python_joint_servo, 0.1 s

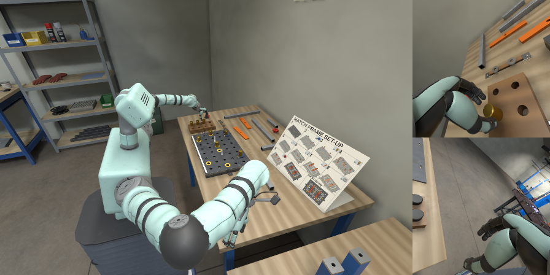R joints 128 91 -114 116 -128 152 -56, 361 -378 170, 0 0 -100, -82 -58 0, 45, tips 12 10 104, 18 68 105, 3 68 106. L joints 44 97 -51 72 100 -46 39, 510 658 44, 0 0 -100, -86 -50 0, 36, tips 13 -15 105, 18 -64 105, 4 -63 105. Torso joints 195. Base. Camera 213 -698 762, 19 82 -54, 97 -25 -5
right.servo_j([2.233, 1.585, -1.992, 2.025, -2.237, 2.649, -0.969])
right.gripper.move(0.045)
right.move_thumb(0.012, 0.010, 0.104)
right.move_index(0.018, 0.068, 0.105)
right.move_middle(0.003, 0.068, 0.106)
left.servo_j([0.771, 1.698, -0.895, 1.255, 1.750, -0.803, 0.677])
left.gripper.move(0.036)
left.move_thumb(0.013, -0.015, 0.105)
left.move_index(0.018, -0.064, 0.105)
left.move_middle(0.004, -0.063, 0.105)
torso.move(0.195)
base.move(0.000, 0.000, 0.000)

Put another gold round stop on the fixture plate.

right.servo_j([2.233, 1.585, -1.992, 2.026, -2.237, 2.649, -0.969])
right.gripper.move(0.046)
right.move_index(0.018, 0.069, 0.105)
right.move_middle(0.003, 0.069, 0.106)
left.servo_j([0.777, 1.684, -0.937, 1.252, 1.727, -0.759, 0.680])
left.gripper.move(0.026)
left.move_thumb(0.013, -0.020, 0.105)
left.move_index(0.018, -0.059, 0.105)
left.move_middle(0.004, -0.058, 0.105)
